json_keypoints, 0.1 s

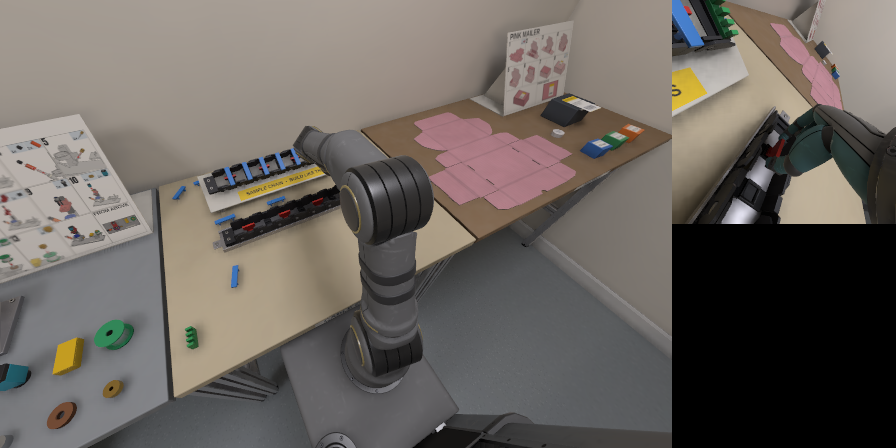R 457 -151 886, 1 -2 -100, -4 -100 2, 17, tips 12 19 105, 12 58 105, 5 38 53. Base. Head -27 52. Camera 7 124 1375, 55 -29 -78, -46 -89 0
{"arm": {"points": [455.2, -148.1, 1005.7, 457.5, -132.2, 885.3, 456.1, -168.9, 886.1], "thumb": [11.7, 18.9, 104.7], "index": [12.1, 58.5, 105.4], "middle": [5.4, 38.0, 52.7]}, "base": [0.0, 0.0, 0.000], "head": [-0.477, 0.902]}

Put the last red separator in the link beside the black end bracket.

{"arm": {"points": [455.9, -148.2, 1001.5, 457.9, -139.7, 881.3, 457.1, -161.4, 881.7], "thumb": [12.8, 32.1, 102.1], "index": [14.0, 45.8, 102.5], "middle": [5.5, 38.0, 52.6]}, "base": [0.2, 0.0, 0.000]}
